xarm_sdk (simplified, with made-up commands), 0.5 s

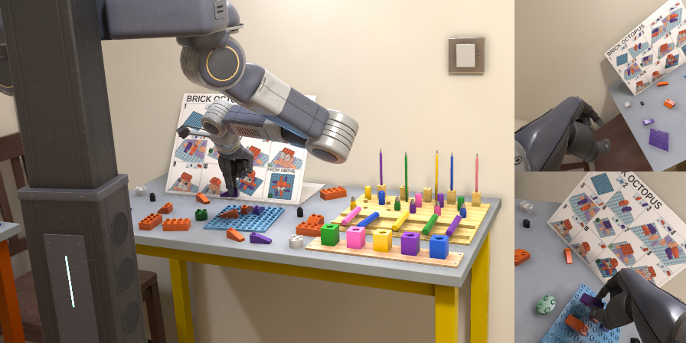R 439 -101 73, 0 1 -100, 100 5 0, 4, tips 15 33 124, 16 59 126, 7 45 62, -10 43 55, -22 42 51. L 403 319 312, 0 -1 -100, -99 17 0, 14, tips 15 -26 124, 15 -68 126, 6 -44 74, -10 -40 66, -21 -39 60. Base. Camera -1179 -675 600, 92 29 -27, 28 -96 -7
right.set_servo_cartesian([438.8, -101.3, 73.0, 179.9, -0.4, 92.6])
right.set_gripper_position(33)
right.move_thumb(15.5, 33.3, 124.3)
right.move_index(15.6, 59.0, 125.7)
right.move_middle(6.6, 45.0, 62.2)
right.move_ring(-10.3, 43.3, 55.5)
right.move_little(-22.0, 42.1, 50.6)
left.set_servo_cartesian([403.1, 319.5, 312.4, -180.0, -0.3, -99.6])
left.set_gripper_position(128)
left.move_thumb(14.7, -26.2, 124.1)
left.move_index(14.8, -67.6, 125.7)
left.move_middle(6.3, -43.7, 73.9)
left.move_ring(-9.7, -40.1, 66.0)
left.move_little(-21.4, -38.8, 59.8)
base.move(0.0, 0.0, 0.0)

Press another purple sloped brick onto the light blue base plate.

right.set_servo_cartesian([437.6, -108.8, 59.3, 180.0, -0.1, 87.4])
right.set_gripper_position(0)
right.move_thumb(16.6, 43.9, 121.2)
right.move_index(17.2, 47.9, 122.2)
right.move_middle(6.6, 44.5, 62.9)
right.move_ring(-10.5, 42.7, 55.6)
right.move_little(-21.5, 42.1, 50.5)
left.set_servo_cartesian([403.2, 319.7, 312.2, -180.0, -0.3, -99.5])
left.set_gripper_position(129)
left.move_thumb(15.3, -26.5, 124.2)
left.move_index(14.7, -67.2, 125.7)
left.move_middle(6.1, -43.9, 73.7)
left.move_ring(-9.8, -40.5, 65.2)
left.move_little(-21.2, -38.8, 59.8)
base.move(0.0, -0.1, 0.0)
